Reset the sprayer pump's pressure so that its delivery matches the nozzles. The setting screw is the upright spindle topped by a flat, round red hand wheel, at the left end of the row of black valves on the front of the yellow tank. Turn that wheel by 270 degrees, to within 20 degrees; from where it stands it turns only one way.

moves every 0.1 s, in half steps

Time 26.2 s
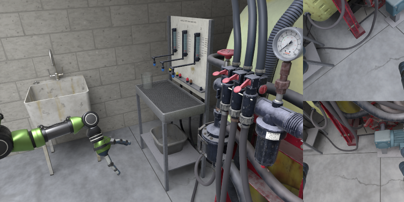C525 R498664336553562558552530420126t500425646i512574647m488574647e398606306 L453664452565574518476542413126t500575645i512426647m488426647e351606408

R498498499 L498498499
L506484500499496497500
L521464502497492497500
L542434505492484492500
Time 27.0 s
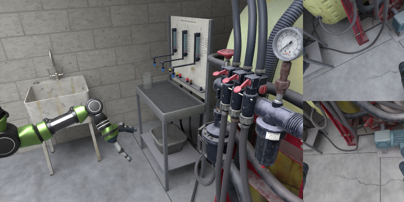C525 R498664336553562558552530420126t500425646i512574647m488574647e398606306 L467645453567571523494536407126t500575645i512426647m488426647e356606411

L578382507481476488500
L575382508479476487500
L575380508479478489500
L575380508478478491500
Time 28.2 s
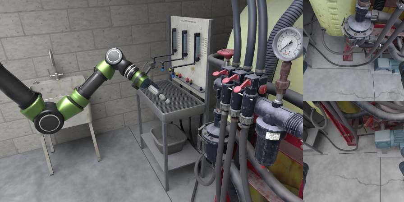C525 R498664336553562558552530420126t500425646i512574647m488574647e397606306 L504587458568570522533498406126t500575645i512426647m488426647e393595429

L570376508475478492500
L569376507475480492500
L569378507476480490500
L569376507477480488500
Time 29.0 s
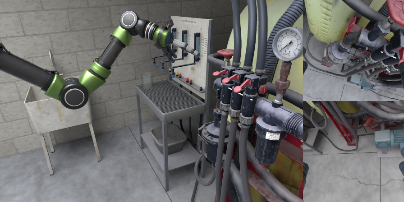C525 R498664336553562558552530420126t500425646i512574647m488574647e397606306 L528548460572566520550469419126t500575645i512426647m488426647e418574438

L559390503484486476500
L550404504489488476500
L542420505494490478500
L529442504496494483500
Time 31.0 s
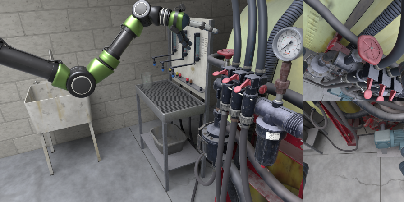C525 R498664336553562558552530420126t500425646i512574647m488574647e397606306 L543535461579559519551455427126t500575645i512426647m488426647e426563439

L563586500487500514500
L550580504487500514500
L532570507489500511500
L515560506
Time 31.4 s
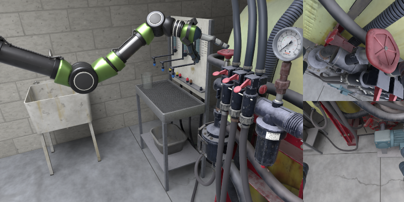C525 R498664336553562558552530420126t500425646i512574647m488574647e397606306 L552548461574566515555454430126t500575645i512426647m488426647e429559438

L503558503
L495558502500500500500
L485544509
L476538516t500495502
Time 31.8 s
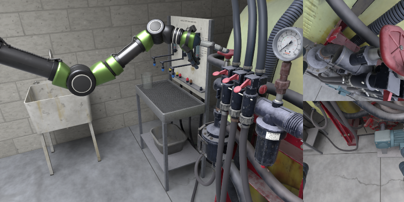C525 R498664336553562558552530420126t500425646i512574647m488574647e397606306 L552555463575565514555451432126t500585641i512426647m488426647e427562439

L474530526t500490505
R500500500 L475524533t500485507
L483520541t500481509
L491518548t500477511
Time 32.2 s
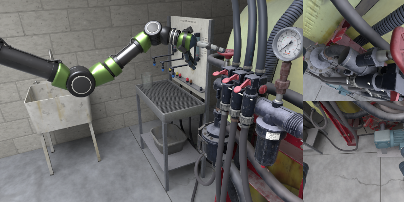C525 R498664335553562558552530420126t500425646i512574647m488574647e397606306 L550556467575565512554451432126t500589638i512426647m488426647e425564441

L504518552t500474512
R500498504 L518520551t500471512
L530522547t500470512
L540524539t500470511
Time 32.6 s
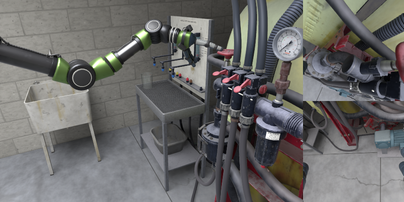C525 R497664336553562558552530420126t500425646i512574647m488574647e398606306 L551555474576564511552450431126t500583642i512426647m488426647e427559445

L547526527t500469511
R502502501 L550528515t500469510
L543530505t500469509
L537528500
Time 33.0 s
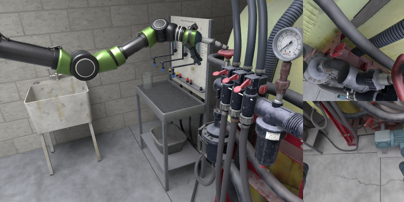C525 R497664336553562558552530420126t500425646i512574647m488574647e398606306 L557554476577563511552449431126t500577645i512426647m488426647e431550447

L527510498t500471508
R503500503 L518488499
L508476497
L499472493t500479505
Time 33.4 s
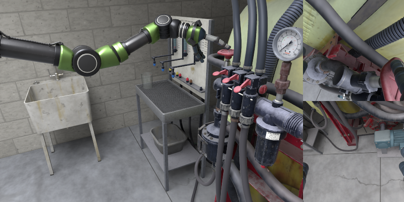C525 R498664336553562558552530420126t500425646i512574647m488574647e398606306 L560551475575565511552451431121t500564649i512426647m488426647e433546446

R499500502 L485472479t500487503
L471476462t500494502
L461480449t500501500
L458486439t500507499
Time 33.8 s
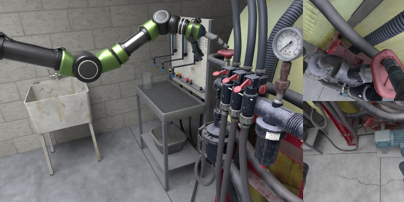C525 R498664336553562558552530420126t500425646i512574647m488574647e397606306 L557548469573567513555454431113t500555652i512426647m488426647e432551443

R496498498 L463494443t500516495
L471504451t500517494
L483508469t500513495
hold
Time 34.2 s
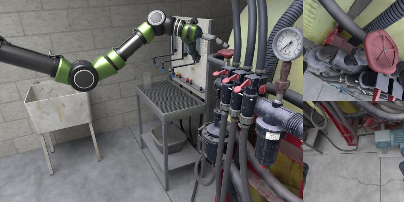C525 R498664336553562558552530420126t500425646i512574647m488574647e397606306 L553548462573567514555454430126t500572646i512426647m488426647e430558439

L494500498t500503499
R497498501
hold
hold
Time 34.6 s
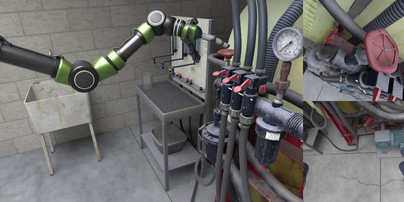C525 R498664336553562558552530420126t500425646i512574647m488574647e397606306 L553548462573567514555454430126t500575645i512426647m488426647e430558439

hold
L497518501
L499538502
L498556504
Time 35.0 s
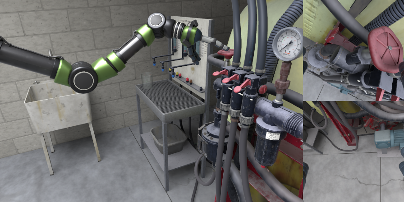C525 R498664336553562558552530420126t500425646i512574647m488574647e397606306 L553552462573567514555454430126t500575645i512426647m488426647e429559439

L497558503
L485544509
L479538515
L475530524t500491505
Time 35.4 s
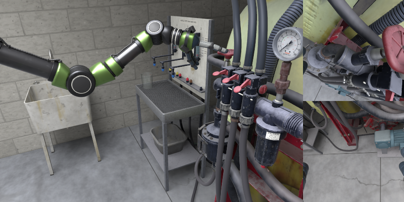C525 R498664336553562558552530420126t500425646i512574647m488574647e397606306 L551556464575565513555451432126t500587639i512426647m488426647e427563439

L477524529t500485507
L482520538t500481509
L490518544t500477510
L499518548t500474511
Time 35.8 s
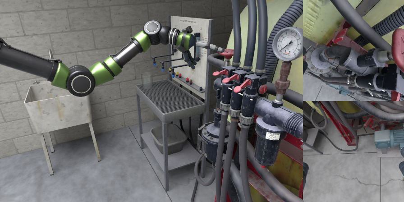C525 R498664335553562558552530420126t500425646i512574647m488574647e397606306 L549556468575565512554451432126t500587639i512426647m488426647e425563441

R498500504 L511520550t500473511
L524522547t500471511
L534524543t500470511
L541526531t500470511
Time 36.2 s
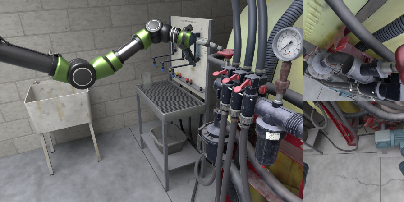C525 R497664336553562558552530420126t500425646i512574647m488574647e398606306 L552555475576564511552450431126t500581642i512426647m488426647e427558445

L545528521t500470510
R502500501 L548530509t500470510
L548532501t500471509
L544534495t500471509
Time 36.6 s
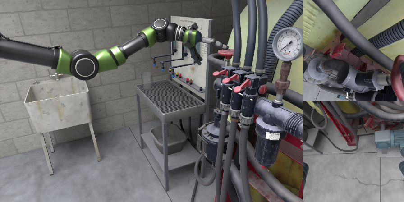C525 R497664336553562558552530420126t500425646i512574647m488574647e398606306 L558554476577563511552449431126t500575645i512426647m488426647e431550447

L536532491
L525512491t500474507
L518488494
L508466492t500478506
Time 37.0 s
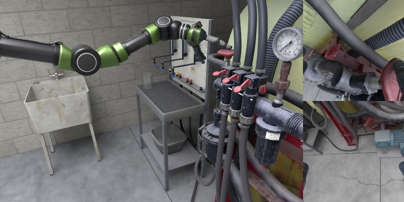C525 R497664336553562558552530420126t500425646i512574647m488574647e398606306 L561552474576564511552450431122t500565649i512426647m488426647e433545446

R504500502 L500452494t500483504
L495456496t500490502
L491468496t500499500
Lt500514496
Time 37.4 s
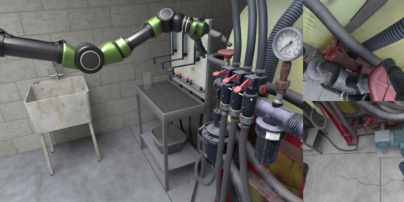C525 R498664336553562558552530420126t500425646i512574647m488574647e397606306 L562546474573567513555454431112t500555652i512426647m488426647e435543445

Lt500520494
Lt500517495
hold
L498500499t500504498
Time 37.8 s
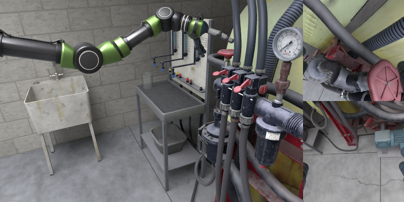C525 R498664336553562558552530420126t500425646i512574647m488574647e397606306 L561546474573567514555454430126t500574646i512426647m488426647e435543445

L494496498
L469482491503500497500
L440464483507500494500
L410450473508500491500
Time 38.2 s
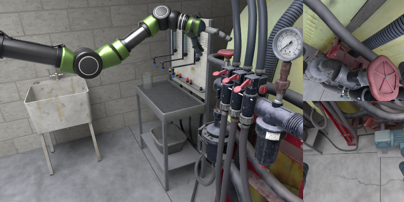C525 R498664336553562558552530420126t500425646i512574647m488574647e397606306 L556543472574565515554455429126t500575645i512426647m488426647e433547445

L395440466509500489500
L388436461510500487500
L390436458512500488500
L401442458511500489500
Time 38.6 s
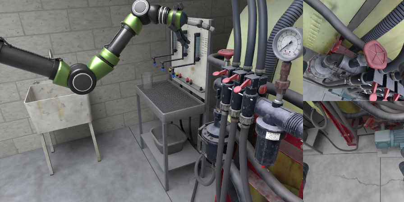C525 R498664336553562558552530420126t500425646i512574647m488574647e397606306 L539533466579559519551455427126t500575645i512426647m488426647e426562442

L414450462508500492500
L442466473504500495500
hold
hold
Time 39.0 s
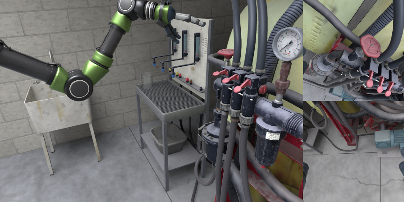C525 R498664336553562558552530420126t500425646i512574647m488574647e397606306 L531528462580556521550456426126t500575645i512426647m488426647e423567440

L496496498
hold
hold
hold
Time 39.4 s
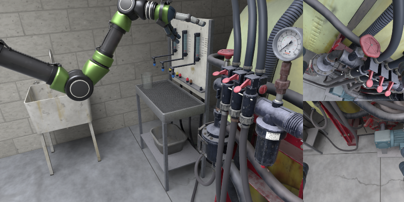C525 R498664336553562558552530420126t500425646i512574647m488574647e397606306 L531527462580556520550456426126t500575645i512426647m488426647e423567440

hold
L496496498
hold
hold
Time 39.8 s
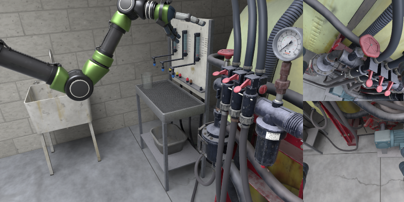C525 R498664336553562558552530420126t500425646i512574647m488574647e397606306 L531527462580556520550456426126t500575645i512426647m488426647e423567440

hold
hold
hold
hold
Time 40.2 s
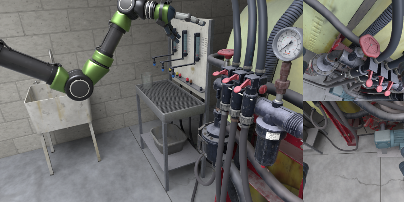C525 R498664336553562558552530420126t500425646i512574647m488574647e397606306 L531527462580556520550456426126t500575645i512426647m488426647e423567440

done
